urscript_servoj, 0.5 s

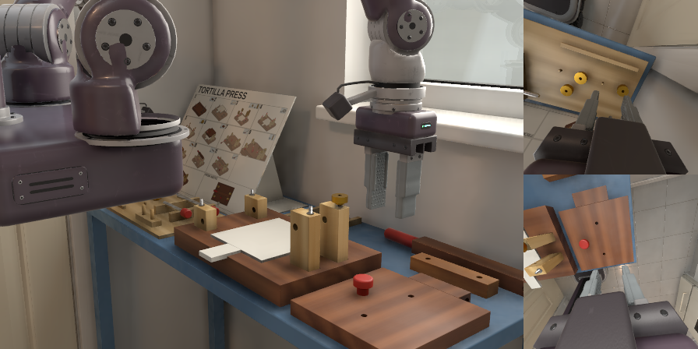R joints 25 20 20 116 0 24 -26, 352 -325 190, -1 0 -100, 1 -100 0, 40. L joints 51 49 28 69 1 34 136, 350 544 75, 0 -2 -100, -14 99 -1, 42. Torso joints 758. Base. Camera -213 -820 409, 57 79 -24, 81 -59 -1
servoj([0.4408, 0.3516, 0.3563, 2.0265, 0.0041, 0.4146, -0.4499]) # right
rq_move(147) # right
servoj([0.8906, 0.8567, 0.4913, 1.2109, 0.0124, 0.5952, 2.3807]) # left
rq_move(140) # left
set_torso([0.758])
set_base([0.000, 0.000, 0.0000])

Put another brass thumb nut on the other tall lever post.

servoj([0.4401, 0.3515, 0.3564, 2.0268, 0.0018, 0.4142, -0.4469]) # right
servoj([0.9295, 0.9798, 0.4479, 1.0950, 0.0025, 0.6203, 2.4030]) # left
set_base([0.000, 0.000, 0.0001])
